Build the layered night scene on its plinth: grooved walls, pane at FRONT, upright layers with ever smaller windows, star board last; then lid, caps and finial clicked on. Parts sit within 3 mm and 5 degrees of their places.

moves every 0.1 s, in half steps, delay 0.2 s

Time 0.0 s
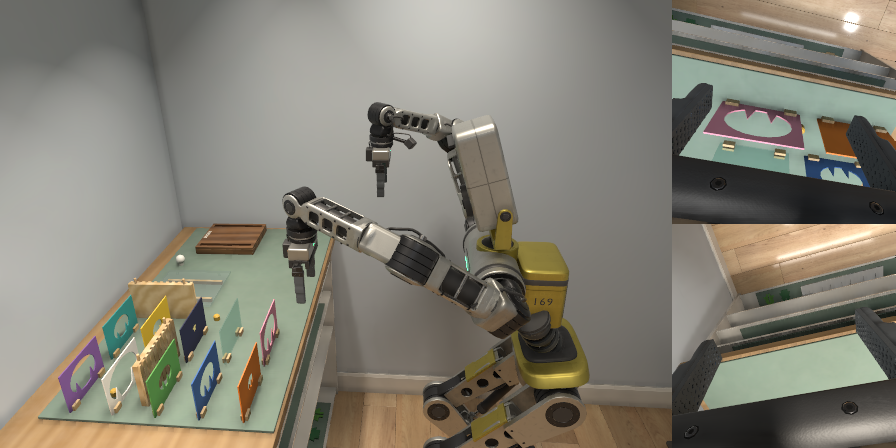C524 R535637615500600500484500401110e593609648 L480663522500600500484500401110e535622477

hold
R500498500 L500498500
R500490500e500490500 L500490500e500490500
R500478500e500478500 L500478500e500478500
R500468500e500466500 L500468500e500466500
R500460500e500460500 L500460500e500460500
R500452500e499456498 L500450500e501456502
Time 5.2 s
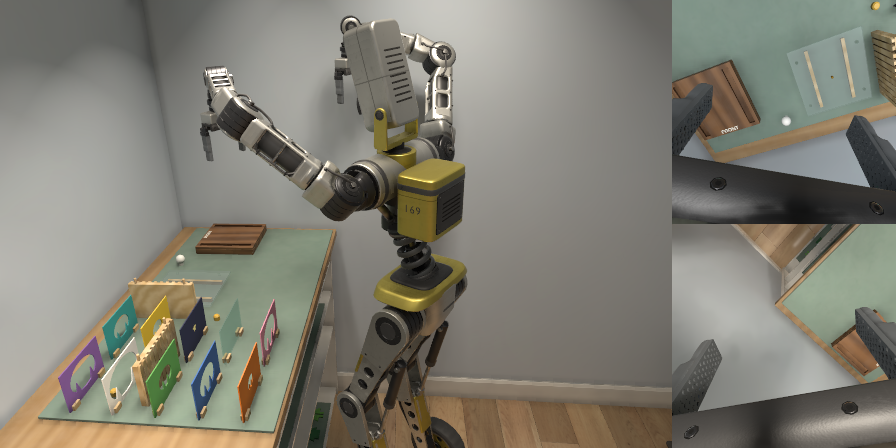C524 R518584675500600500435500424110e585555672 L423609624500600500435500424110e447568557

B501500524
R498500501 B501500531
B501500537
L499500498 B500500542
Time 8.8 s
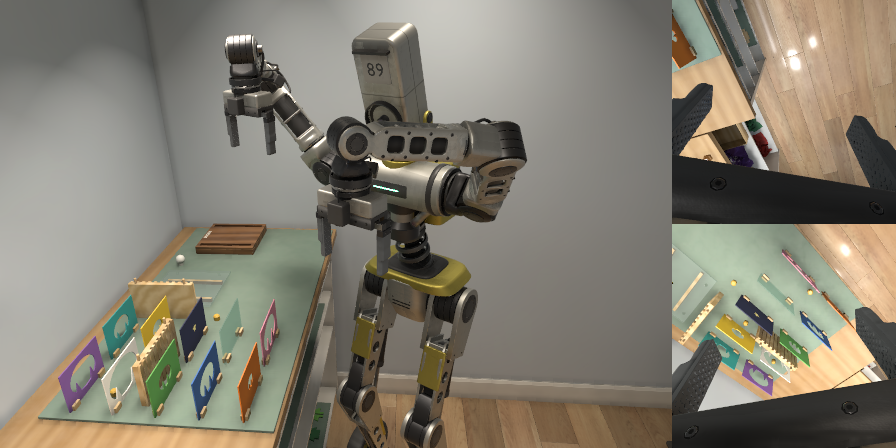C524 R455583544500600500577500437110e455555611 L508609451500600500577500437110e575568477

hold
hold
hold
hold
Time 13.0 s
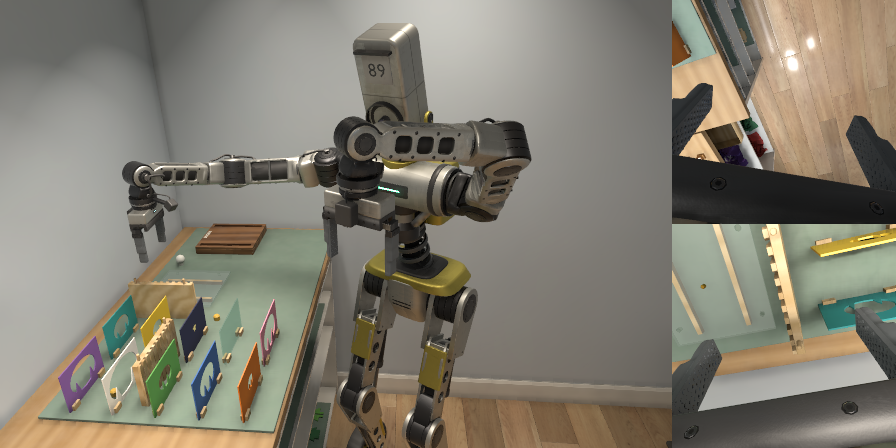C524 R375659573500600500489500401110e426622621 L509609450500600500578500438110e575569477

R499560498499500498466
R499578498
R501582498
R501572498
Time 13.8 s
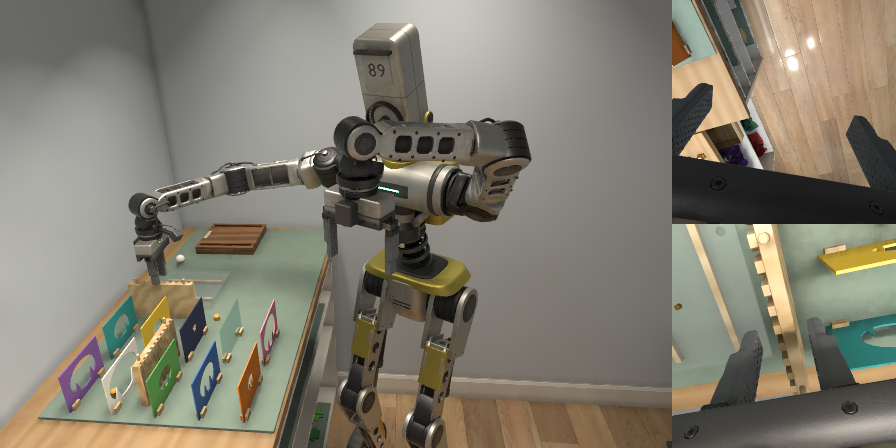C524 R376682573501600500489500401038e427628623 L509609451500600500578500438110e575569477

R500516500
hold
hold
R501500502500500500462
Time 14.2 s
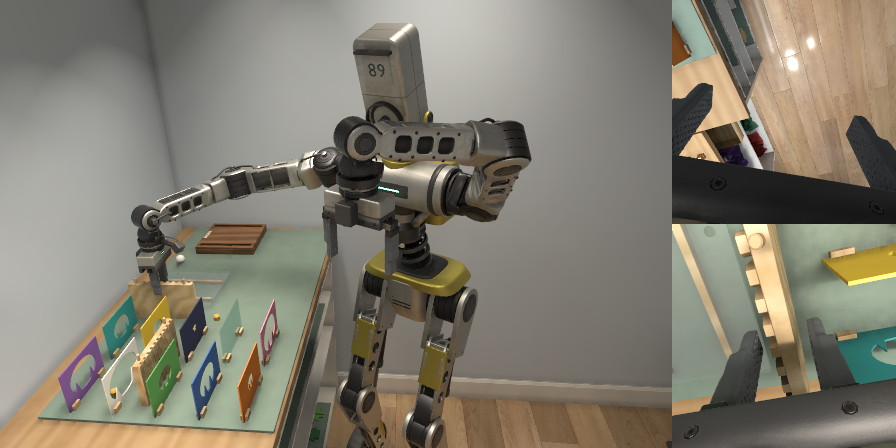C524 R376689573501600500489500401038e428630622 L509609450500600500578500438110e575569477

hold
hold
hold
R500496500
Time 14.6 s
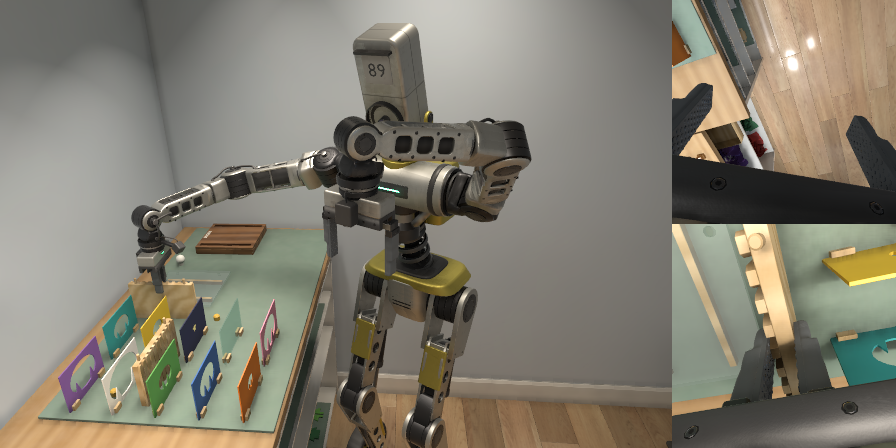C524 R376689573501600500489500401018e428630622 L509609450500600500578500438110e575569477

R500480500
R502460506
R509448533
R518444566502502499500
R522458589503502497500
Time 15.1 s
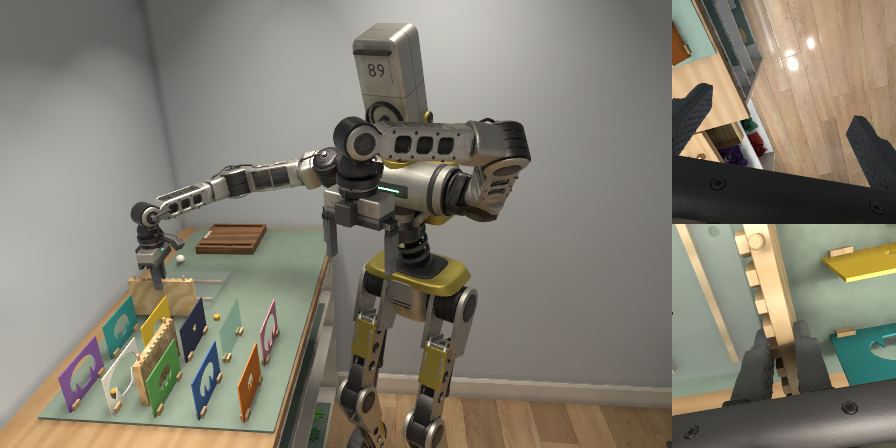C524 R376686573501600500489500401018e428629623 L509609450500600500578500438110e575569477

R524474599505500497500
R525488601505500497500
R527492602505500497500
R528494604506500498500
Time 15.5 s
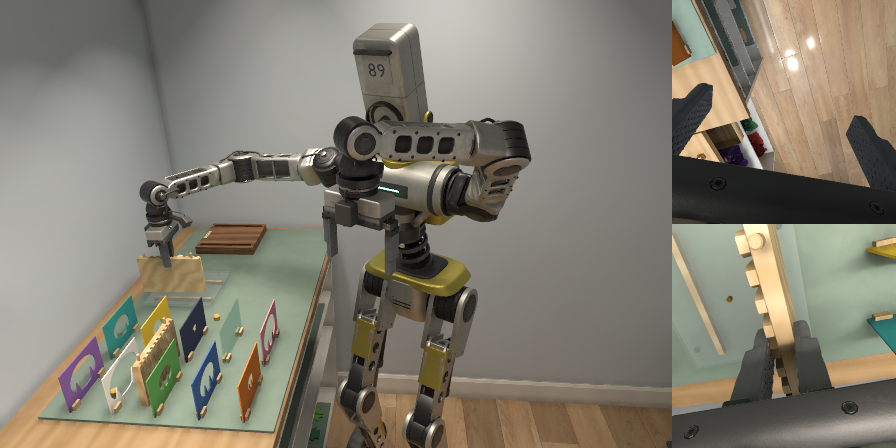C524 R380677591502600502488503401018e432621638 L509609451500600500578500438110e575569477

R528496604506500498500
R527496602503502497500
R525496603503502497500
R526496605506500498500
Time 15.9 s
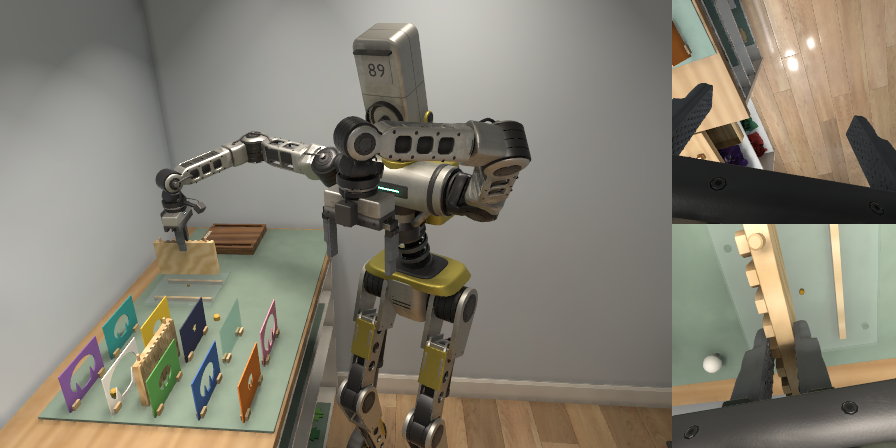C524 R386676613503600506488507401018e442610652 L509609451500600500578500438110e575569477

R526494605506500498500
R528494604505500497500e543470528
R527496602505500497500
R525498603506500498500
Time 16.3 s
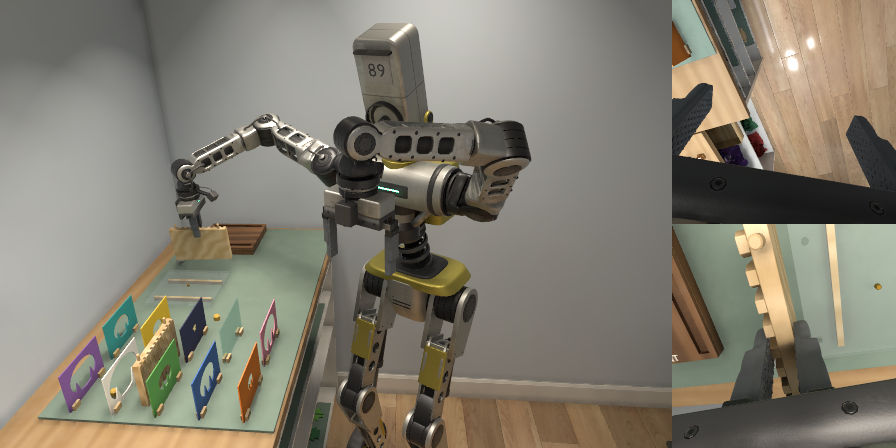C524 R392675638505599510487510401018e454598661 L509609450500600500578500438110e575568477

R525500601506502498500
R522504591506502498500
R521508577
R513516550504500499500
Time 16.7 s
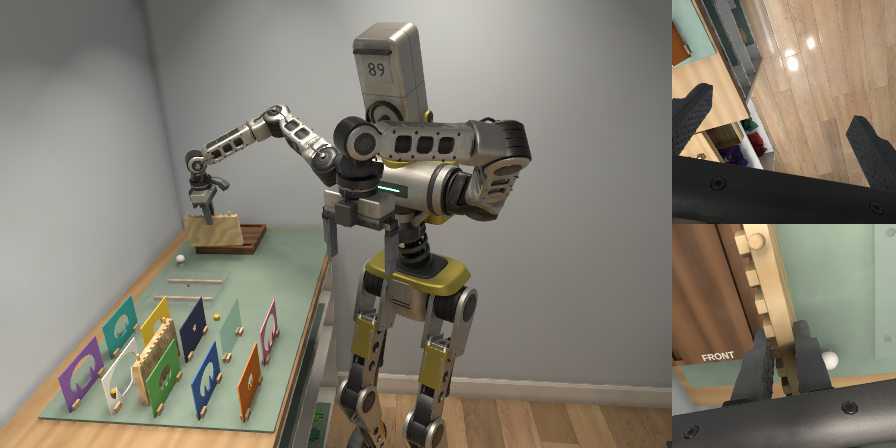C524 R397675657506599513487513402018e460594664 L509609451500600500578500438110e575568477

R507518525
R502512508
hold
R500500500
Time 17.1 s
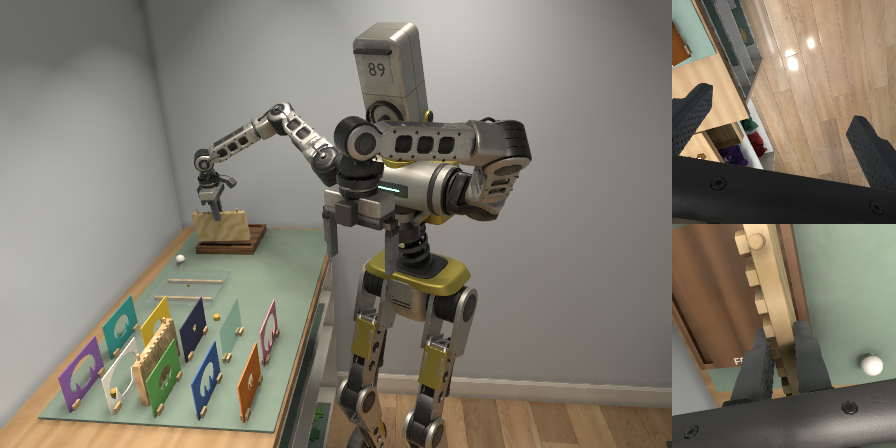C524 R400678669507599515487516402018e462594665 L509609451500600500578500438110e575568477

hold
hold
R499508498499500498500
R499518498
R499518498
